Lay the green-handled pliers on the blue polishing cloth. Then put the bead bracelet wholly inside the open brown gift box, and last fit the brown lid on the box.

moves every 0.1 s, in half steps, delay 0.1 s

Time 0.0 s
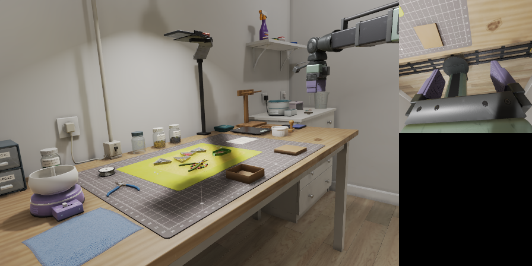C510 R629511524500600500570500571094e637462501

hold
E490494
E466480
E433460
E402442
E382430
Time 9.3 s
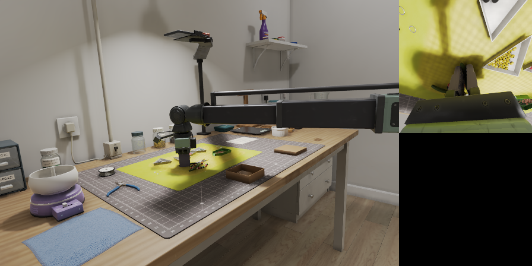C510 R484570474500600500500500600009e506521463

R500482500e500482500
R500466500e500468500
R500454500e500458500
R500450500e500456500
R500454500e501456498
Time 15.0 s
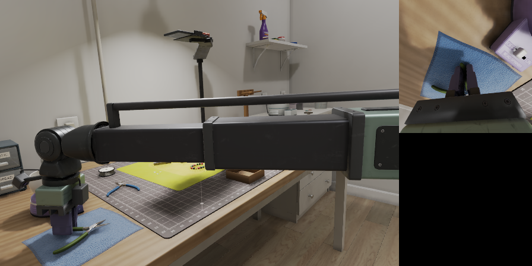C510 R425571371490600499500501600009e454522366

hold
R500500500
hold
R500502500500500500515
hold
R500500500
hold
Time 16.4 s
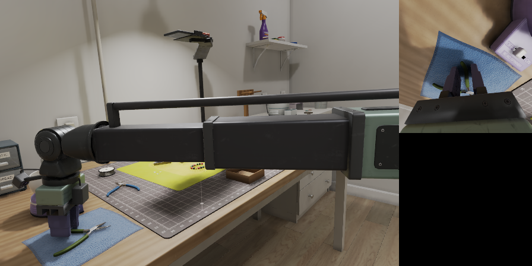C510 R425570371491600499500501600024e454522366

R500452500e500458500
R500446500e502456501
R500448500e502456501
R500454500e500458500
R500470500e500470500
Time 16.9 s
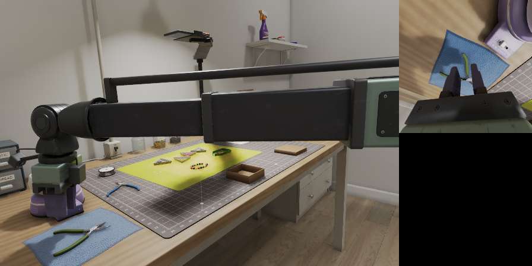C510 R425556371490600499500501600024e454508366

hold
hold
R516500521500498500540
R534500545501494498540
R550500572501490498540
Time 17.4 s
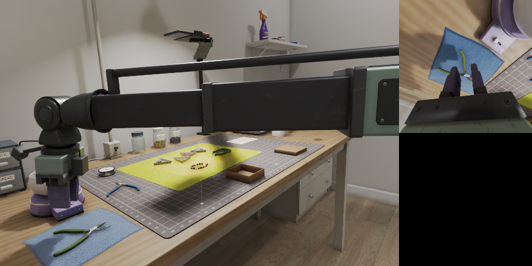C510 R427555374491600499498501600024e455507367

R564500589501488498540
R570500597499486497530
R572500598500486496500
R572500598502488497500
R570500597502488497500
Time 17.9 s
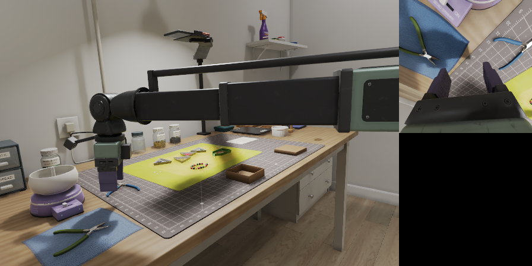C510 R448555402493600499485500599067e473506392

R570500597502486497500
R570502597502486497500
R570500597502486497500
R569500599502488497500
R571500600502488497500
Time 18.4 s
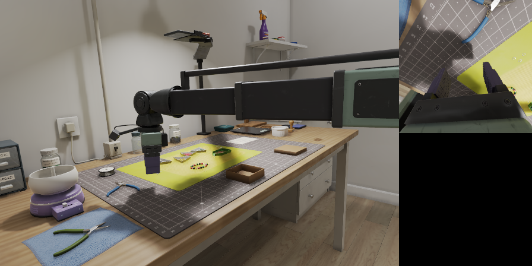C510 R465555426496600499473500596067e486507411

R570500597502486497500
R570500597500486496500
R570500597500488496500
R569500599502488497500
R567500595502488497500
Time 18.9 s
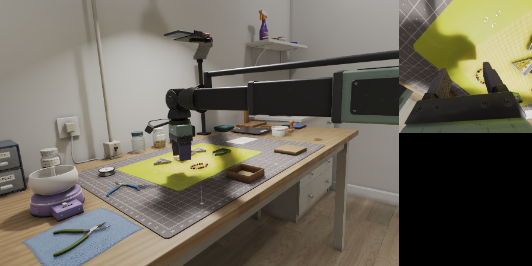C510 R487555456499600499460500592067e505506439

R555500577501490498500
R539500556501492498500
R520500528
R505500508
R500500500
